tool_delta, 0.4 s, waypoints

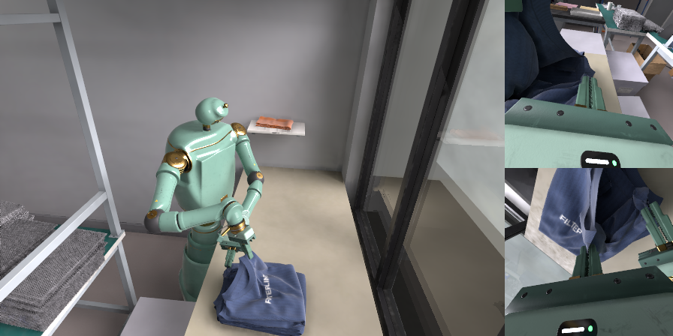R -8 855 880, 34 92 -19, -68 38 63, 3. L -96 950 925, -20 34 -92, -97 9 24, 3. Base. Camera 1877, 0 47 88, 100 -1 0

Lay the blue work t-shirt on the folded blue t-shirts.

R500500500500500500497 L494498506503500499498 B500500500
